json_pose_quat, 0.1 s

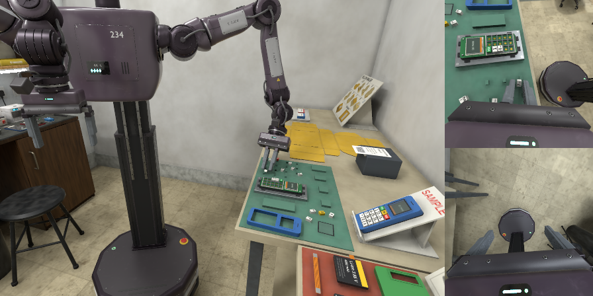R 370 -61 1058, 0 0 -100, 0 -100 0, 110. L 223 512 871, 46 -35 -82, -62 -79 -1, 16. Base. Camera 947 222 1276, -90 15 -40, 16 99 2
{"right": {"position": [0.370, -0.061, 1.058], "rotation": [0.001, 1.000, 0.000, -0.001], "gripper": 0.110}, "left": {"position": [0.223, 0.512, 0.871], "rotation": [0.096, 0.901, -0.311, 0.288], "gripper": 0.016}, "base": [0.000, 0.000, 0.000]}

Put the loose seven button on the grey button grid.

{"right": {"rotation": [0.001, 1.000, 0.000, 0.000]}, "left": {"position": [0.223, 0.512, 0.872], "rotation": [0.093, 0.901, -0.312, 0.288], "gripper": 0.008}}
